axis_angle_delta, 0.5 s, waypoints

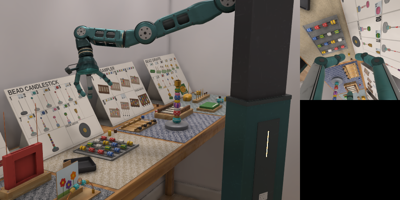R 388 458 214, 10 -9 -99, 95 -28 12, 92, tips 0 -23 152, 21 12 153, -100 58 134. Base. Camera -1102 1095 560, 82 -52 -23, -53 -85 1

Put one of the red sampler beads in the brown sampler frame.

position: -2.2 -0.9 -5.3; rotation: -0.06 -0.18 -0.98 32.9; gripper: 9.2; thumb: 0.0 -0.1 0.1; index: 0.1 0.0 0.1; middle: 0.0 0.0 0.0
base: 0.0 0.0 0.0
